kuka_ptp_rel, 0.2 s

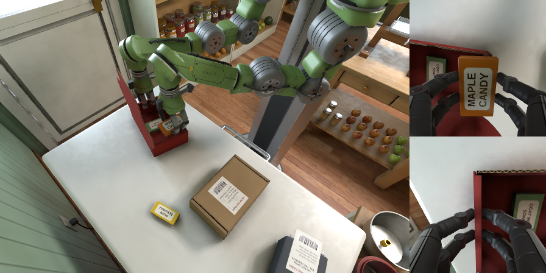R joints -9 14 65 24 47 -130 -43, 595 -118 948, 0 0 -100, -15 99 1, 3, tips 19 -9 145, 18 11 146, -18 10 146, -18 -9 146. L joints -14 1 92 18 56 -143 -5, 538 84 1019, 0 0 -100, -27 96 0, 50, tips 18 33 146, 18 -33 146, -18 -33 146, -18 33 146. Torso joints 739. Base. Camera 655 572 1623, -27 -52 -81, -92 39 5

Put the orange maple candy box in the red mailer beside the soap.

R: PTP_REL {A1 0.15, A2 -0.02, A3 -0.03, A4 0.04, A5 0.06, A6 0.02, A7 -0.15}
R: GRIP(0.0)
L: PTP_REL {A1 -0.16, A2 0.17, A3 -0.11, A4 -0.09, A5 -0.08, A6 0.01, A7 0.13}
L: GRIP(35.7)
SET_base({forward 0.0, left -0.4, turn_left -0.01})
